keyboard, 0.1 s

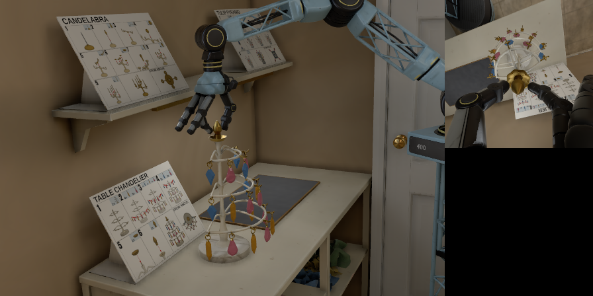R -38 346 1593, 1 100 0, -77 0 -64, 37, tips 0 -32 176, 30 123 158, 0 29 178, -30 125 157. Base. Camera 788, -1 26 97, 100 5 0

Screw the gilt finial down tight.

> d1 r1 q10
